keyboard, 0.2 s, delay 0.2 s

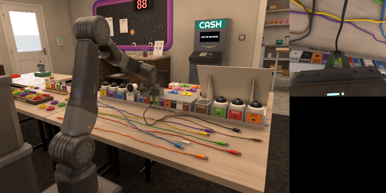R 28 366 1105, 8 87 49, -98 -1 17, 20. Base. Camera 453, -1 29 96, 100 3 0

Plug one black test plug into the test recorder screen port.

> d38 f12 s4 e7 x20
